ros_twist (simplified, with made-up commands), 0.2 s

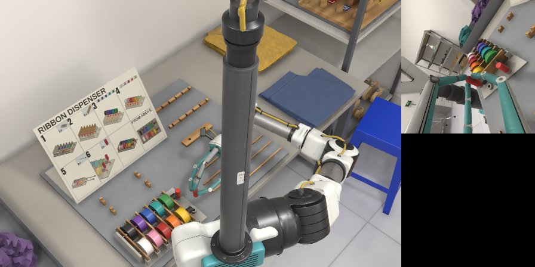R 404 -49 121, -61 74 -28, 18 -22 -96, 13, tips 0 -9 199, 13 7 201, -14 7 201. Base. Camera -496 212 1449, 63 -20 -75, -30 -95 0

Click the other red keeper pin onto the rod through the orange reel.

twist: {linear: {x: -0.028, y: 0.017, z: -0.118}, angular: {x: 0.14, y: 0.12, z: 0.02}}
gripper: {position: 0.000}
thumb: {thumb_x: 0.000, thumb_y: 0.000, thumb_z: 0.000}
index: {index_x: 0.000, index_y: 0.000, index_z: 0.000}
middle: {middle_x: 0.000, middle_y: 0.000, middle_z: 0.000}
cmd_vel: {linear: {x: 0.000, y: 0.000}, angular: {z: 0.00}}
